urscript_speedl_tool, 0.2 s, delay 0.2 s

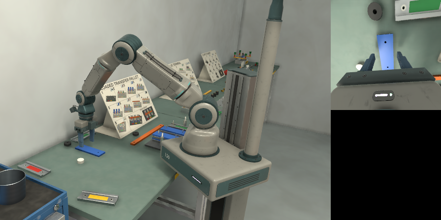R -335 645 1315, 0 100 0, 46 0 89, 64. Base. Camera 691, 2 33 94, 100 -7 0

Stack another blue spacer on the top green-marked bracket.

speedl(in_tool([0.005, 0.003, 0.073, 0.00, 0.00, 0.00]), a=5)
rq_move(107)
set_base([0.000, 0.000, 0.00])
